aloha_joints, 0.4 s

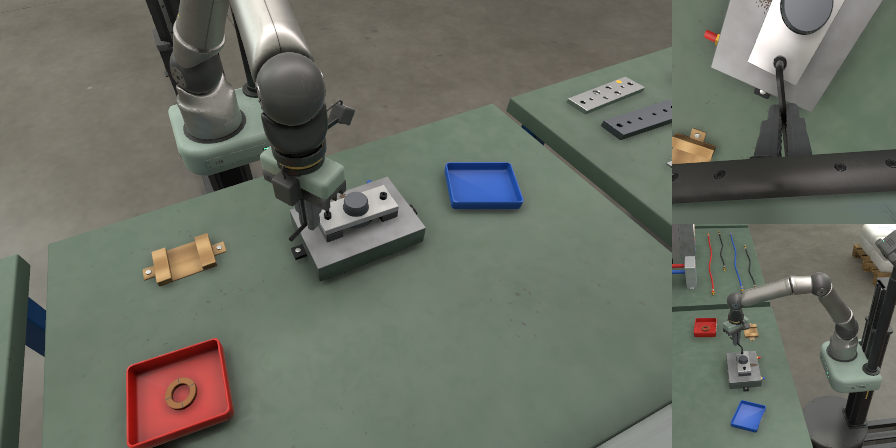R joints -29 31 -32 82 17 72 54, 599 75 968, 1 0 -100, 85 52 1, 5. Torso joints 406. Camera 990 -27 1443, -59 22 -77, 39 92 -4
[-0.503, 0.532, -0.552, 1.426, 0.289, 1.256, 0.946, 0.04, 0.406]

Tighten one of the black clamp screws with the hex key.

[-0.548, 0.510, -0.609, 1.476, 0.296, 1.248, 1.169, 0.00, 0.406]
